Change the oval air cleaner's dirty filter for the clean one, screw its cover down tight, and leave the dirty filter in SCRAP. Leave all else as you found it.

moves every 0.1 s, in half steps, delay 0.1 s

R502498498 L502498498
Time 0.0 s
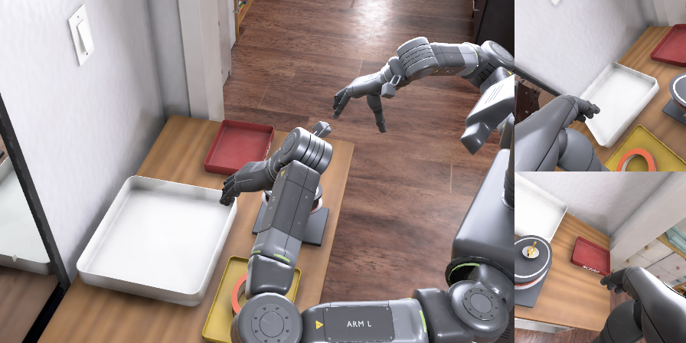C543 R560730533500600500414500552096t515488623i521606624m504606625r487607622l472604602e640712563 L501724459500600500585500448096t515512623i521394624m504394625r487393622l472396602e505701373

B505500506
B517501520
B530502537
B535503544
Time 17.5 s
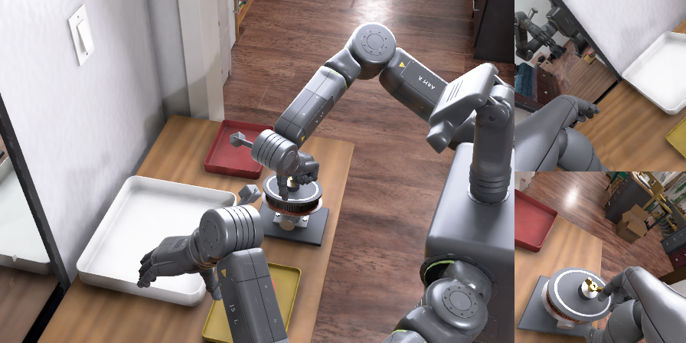C543 R519750497500600500553500585025t515519624i515574625m506544574r490540566l478539560e559678525 L470714404500600500591500459096t515512623i521394624m504394625r487393622l472396602e517705331

R477482520
R488484535i500496500
R514492544t500503500i500496500
R531504549t500503500i500496500e527492534
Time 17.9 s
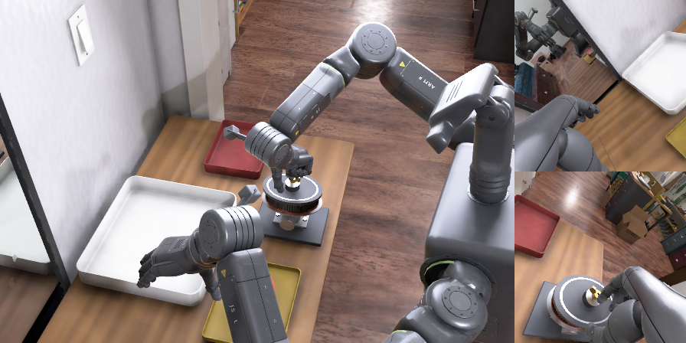C543 R516748501500600500553500585018t515524624i515570625m506544574r490540566l478539560e559678526 L470714404500600500591500459096t515512623i521394624m504394625r487393622l472396602e517705331

R531512545t500503500i500495500e525486524
R519516527t500503500i500495500e513486506
R508516511t500503500i500495500e503488493
Rt500503500i500495500
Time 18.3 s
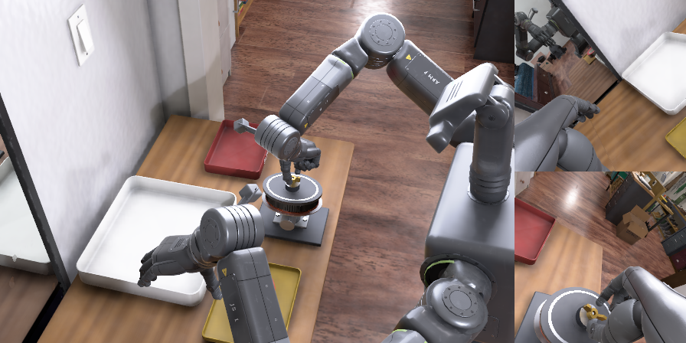C543 R521751508500600500553500585012t515527624i515565625m506544574r490540566l478539560e564675531 L471714405500600500591500459096t515512623i521394624m504394625r487393622l472396602e517706331

R502504502t500503500i501495500
R504500501t500504500i501495500
Ri501495500
Rt500504500i500495500
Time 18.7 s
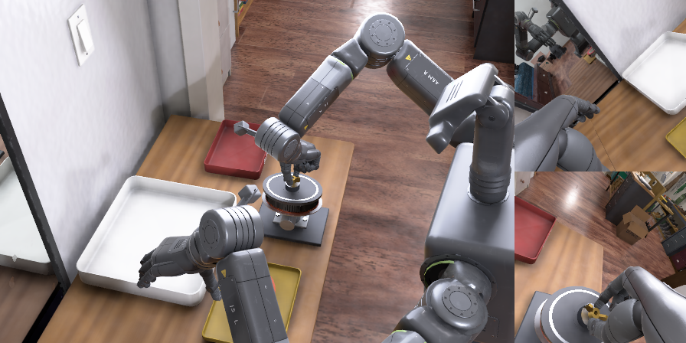C543 R521752508500600500552500585006t515531624i516559626m506544574r490540566l478539560e564675531 L470714404500600500591500459096t515512623i521394624m504394625r487393622l472396602e517706331

Rt500503499i500496498
Rt500508498i501492497m500500498r500501498l501500498
Rt501513496i502487495m500500497r500500497
Ri502487495m500500497l501500497
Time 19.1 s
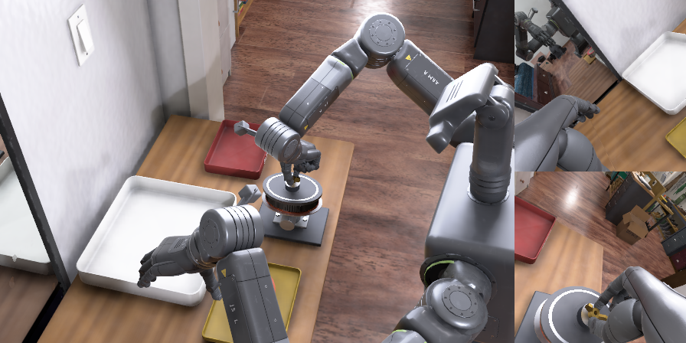C543 R521752508500600500553500585004t515532624i516558625m507544573r490541565l479539558e564675530 L470714404500600500591500459096t515512623i521394624m504394625r487393622l472396602e517706331

Rt501511497i502488496m500500497r500500497
Rt501506499i501492498m500500497r500500497l501500498
R502496502500492500500t501505499i501494498m500500497r500500497l500500498
R502496500500478500500m500500497r500500497l500500498
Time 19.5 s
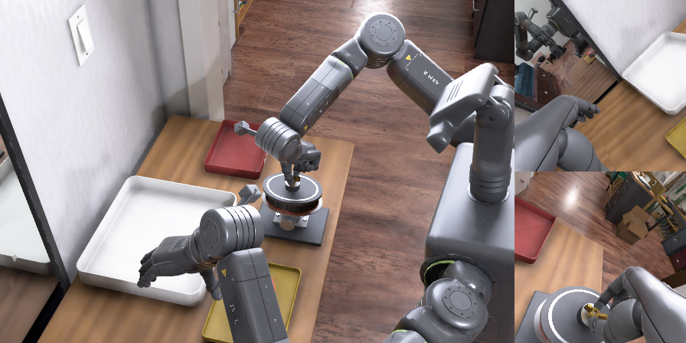C543 R521752508500600500552500585003t515533624i516558626m507544569r491540561l479539556e564675530 L470714404500600500591500459096t515512623i521394624m504394625r487393622l472396602e517706331

R504486499500472500500m500500497l500501498
R504474499m500500497r499501499
R506466509
R512470522500498500500
